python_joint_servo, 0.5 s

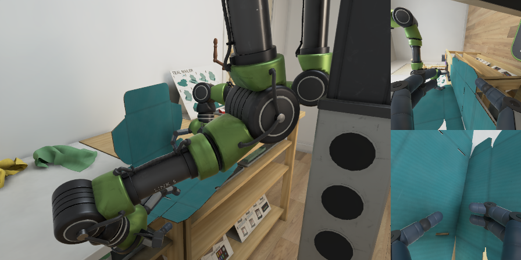R joints -8 -12 100 14 -95 -33, 409 -71 49, 37 59 -72, 68 36 64, 42, tips 0 -30 130, 12 29 131, -12 29 131. L joints 58 -21 95 21 -106 -147, 204 206 69, 2 -98 -21, 0 21 -98, 70, tips 0 44 144, 12 -43 145, -12 -43 145. Torso joints 757. Base. Camera -161 576 436, 58 -75 -32, -79 -61 -1
right.servo_j([-0.147, -0.216, 1.752, 0.243, -1.656, -0.569])
right.gripper.move(0.042)
right.move_thumb(0.000, -0.030, 0.130)
right.move_index(0.012, 0.029, 0.131)
right.move_middle(-0.012, 0.029, 0.131)
left.servo_j([1.011, -0.359, 1.653, 0.363, -1.853, -2.561])
left.gripper.move(0.070)
left.move_thumb(0.000, 0.044, 0.144)
left.move_index(0.012, -0.043, 0.145)
left.move_middle(-0.012, -0.043, 0.145)
torso.move(0.757)
base.move(0.000, 0.000, 0.000)

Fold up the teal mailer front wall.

right.servo_j([-0.325, -0.177, 1.730, 0.086, -1.557, -0.759])
left.move_thumb(0.000, 0.044, 0.145)
